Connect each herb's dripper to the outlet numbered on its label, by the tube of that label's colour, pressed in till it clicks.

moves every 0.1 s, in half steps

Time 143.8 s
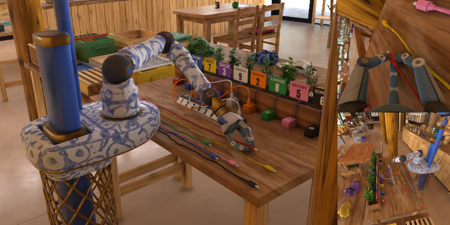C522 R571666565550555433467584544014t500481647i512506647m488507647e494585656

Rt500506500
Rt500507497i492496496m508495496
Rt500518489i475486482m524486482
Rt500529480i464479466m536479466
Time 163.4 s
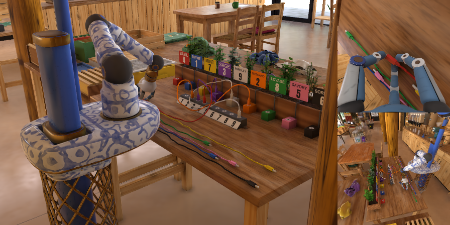C522 R461667705463583541556555438022t500470647i512507648m490509647e423564656

R506498495528500526500m502498498
R505500493526500525500m500496498e556518523
R503500495526500525500m498495498e554526523
R503500495528500526500m497496499
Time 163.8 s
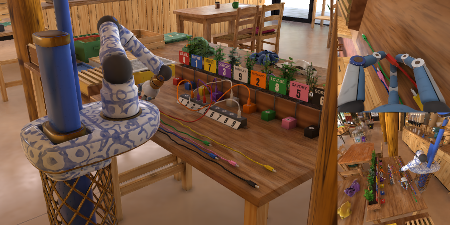C522 R462666704449566556544575452020t500470647i510507647m489505645e434567661

R505500496526500525500m497497501
R503500497516500515500i499500500m499500502
Rm501502501
Rm502503500
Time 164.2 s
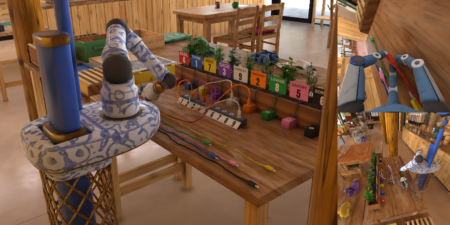C522 R462666704444555562537584459021t500470647i509507647m487505647e443570664

hold
hold
Rm501502500
R500500500501500502500t500503500i497497499m503499500
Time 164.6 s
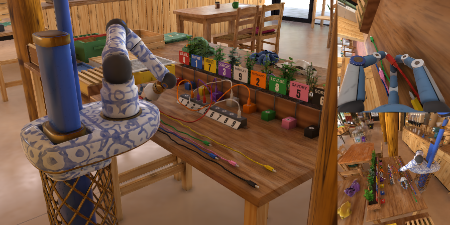C522 R462666704444555562537584459021t500470647i509507647m488507647e443570664

Rt500505500i496495499m504498500
Rt500505500i500498500m505497500
Rt500505500m500500499
Rt500505500
